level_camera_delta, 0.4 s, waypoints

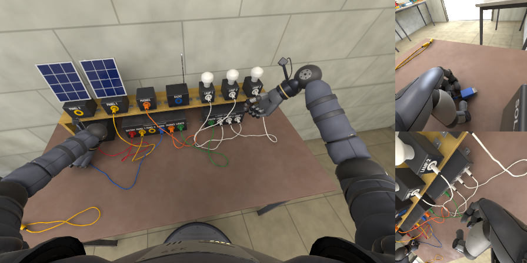R 181 424 440, -95 26 -17, 20 94 28, 7, tips 18 31 106, 18 63 108, 6 44 74, -10 41 66, -21 39 59. L -543 658 336, -35 91 24, 56 0 83, 16, tips 17 -26 106, 17 -69 108, 6 -44 74, -10 -40 66, -21 -39 60. Base. Head 0 53. Camera 655, 0 80 61, 100 0 0

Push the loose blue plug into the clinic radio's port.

R500500500500500500501t499500500i500500501m500500500r500500500l501500500 L500502501500500500493t500495500i500505500m500500500r500500500l501500500 B500500500
